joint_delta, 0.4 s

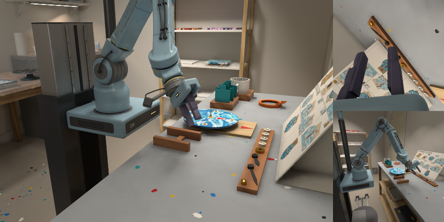R joints 4 32 -35 123 -40 -22 -25, 524 -282 118, 56 -36 -75, -59 46 -66, 32. Torso joints 524. Base. Camera 766 -926 364, -42 86 -30, 90 43 -1

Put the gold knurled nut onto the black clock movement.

R469540612347541878493500 B500500500
